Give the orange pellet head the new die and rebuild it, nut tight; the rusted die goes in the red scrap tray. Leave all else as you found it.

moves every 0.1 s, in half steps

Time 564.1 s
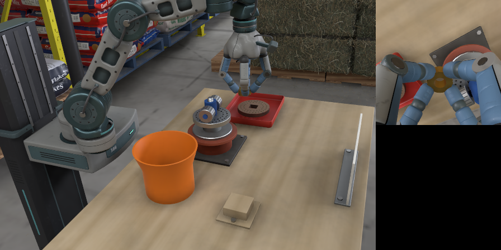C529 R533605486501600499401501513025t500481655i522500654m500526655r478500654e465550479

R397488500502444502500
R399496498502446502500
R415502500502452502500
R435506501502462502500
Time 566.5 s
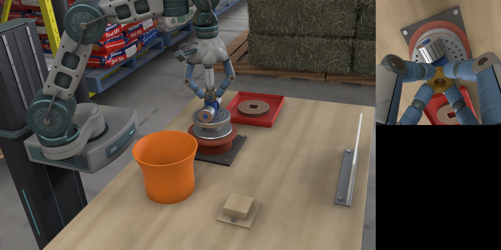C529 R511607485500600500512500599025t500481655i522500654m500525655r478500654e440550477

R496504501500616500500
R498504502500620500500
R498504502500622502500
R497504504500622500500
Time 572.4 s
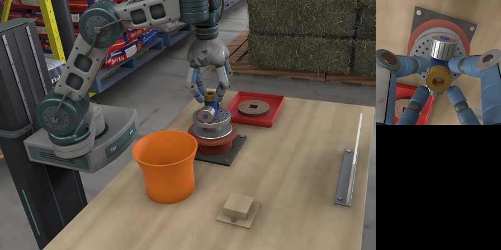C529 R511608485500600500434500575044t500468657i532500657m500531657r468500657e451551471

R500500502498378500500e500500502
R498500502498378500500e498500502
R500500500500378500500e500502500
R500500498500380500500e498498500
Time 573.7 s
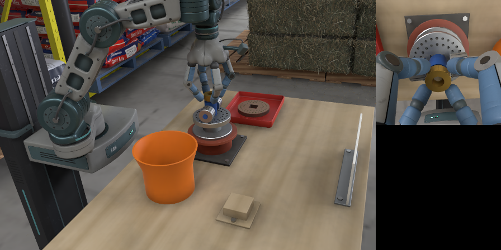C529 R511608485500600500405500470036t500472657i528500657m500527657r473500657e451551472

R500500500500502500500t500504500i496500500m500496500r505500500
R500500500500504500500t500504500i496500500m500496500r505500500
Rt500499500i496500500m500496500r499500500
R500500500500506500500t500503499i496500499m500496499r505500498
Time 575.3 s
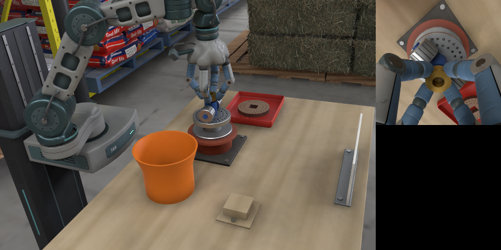C529 R511608486500600501543499590025t500478656i522500656m500522656r478500657e440550476

R500498500500620500500
R500498500500622500500
R500498500500622500500
R500498500500622500500
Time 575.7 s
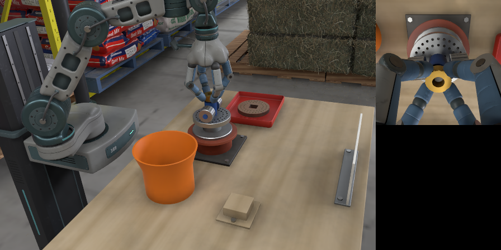C529 R511608485500600500597500523025t500478656i522500656m500522656r478500657e440552480

R500498500500622500500
R500498500500622500500
R500498500500622500500
R500498500500622500500
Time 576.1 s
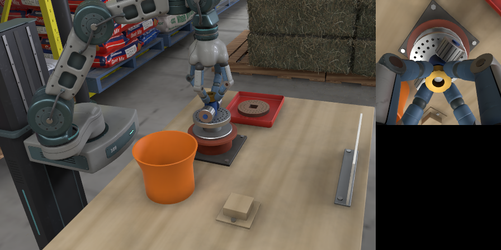C529 R511608485500600500579500438025t500478656i522500656m500522656r478500657e443552482

R500498500500622500500
R500498500500622500500
R500498500500622500500
R500498500500622500500
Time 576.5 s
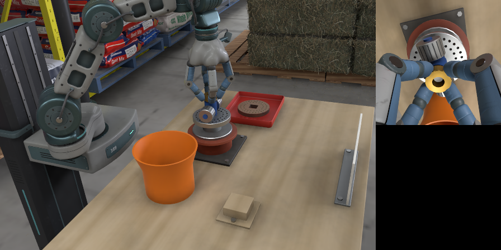C529 R511608486500600500501500400025t500478656i522500656m500522656r478500657e447552485

R500498500500622500500e510498503
R500498500500622500500e500498500
R500498500500622500500e496498497
R500498500500622500500e496498497
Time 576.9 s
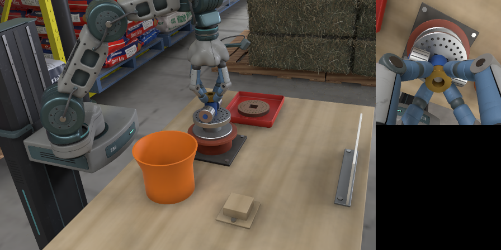C529 R511608486500600500422500437025t500478656i522500656m500522657r478500657e449552485

R500498500500622500500e500502500
R500498500500622498500e502502502
R500498500500622498500t500526485m499460471e504502503
R500498500500620500500e504498501
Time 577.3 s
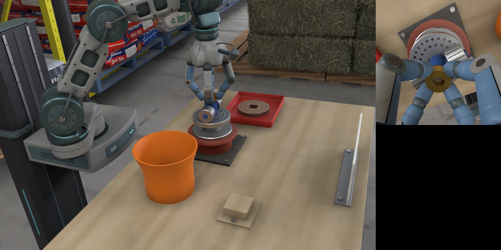C529 R511608486500600500402500521025t500478656i522500656m500522656r478500657e449552485

R500498500500582500500
R500498500500534500500
Rt500525486i462500474m499461472r540500472
Rt500520490i469500481m499468480r533500479
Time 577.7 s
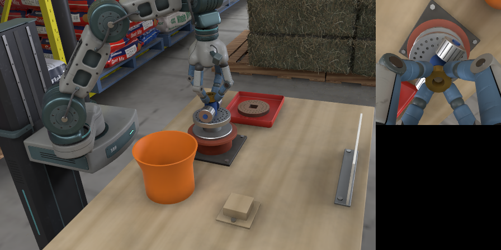C529 R511608486500600501417500555025t500478656i522500656m500522657r478500657e450552485

Rt500518491i472500483m499471482r531500481
Rm499470482
Rm499470482
R500496500
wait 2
Rt500511495i482500491m499481490r519500490
Rt500502500i497500499m500497499r503500499
R500496500500498500500t500498500i502500500m500502500r498500500
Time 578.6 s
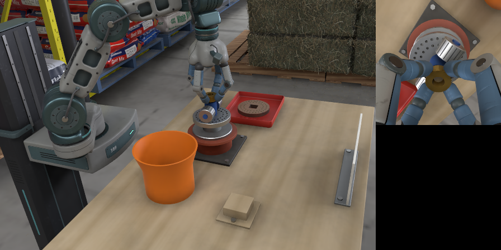C529 R511608486500600501416500555028t500476657i524500657m500524657r476500657e450552485

R500498500500490500500t500496500i503500500m500503500r497500500
R500498500498450500500t500494500i505500500m500506500r493500500
R498500500498408500500t500494500i506500500m500507500r493500500
R498500500500384500500m500505500r495500500
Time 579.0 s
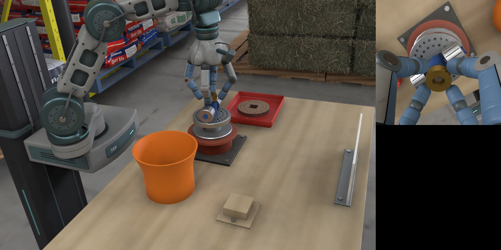C529 R511608486500600500401500512041t500470657i530500657m500530657r470500657e448551485

R500500500502378500500t500498500
R500498500502378500500
R500498500500380498500t500500501
R500498500500380498500
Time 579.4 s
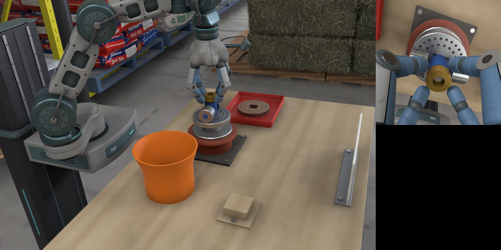C529 R511608486500600500429500430044t500468657i531500657m500531657r469500657e444551483

R500498500500378500500
R500498498500378500500
R500498498502378500500
R500498500502380500500
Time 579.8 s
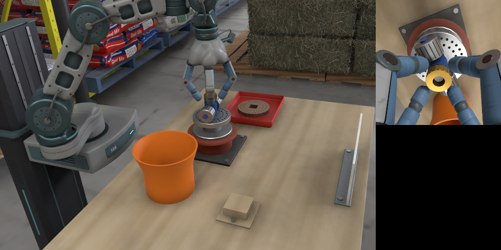C529 R511608486499600500511500401044t500469658i531500657m500531657r469500657e440551480

R502498500502380500500e493496481
R502496500500378498500e499500478
R500496500500378500500
R498502498500380500500
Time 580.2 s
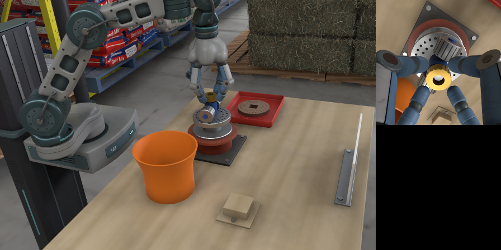C529 R511607486500600499584500446044t500469658i531500657m500531657r469500657e440553477

R500504500502378500500
R502504500502378500500
R500502502500378500500
R500500502500378500500
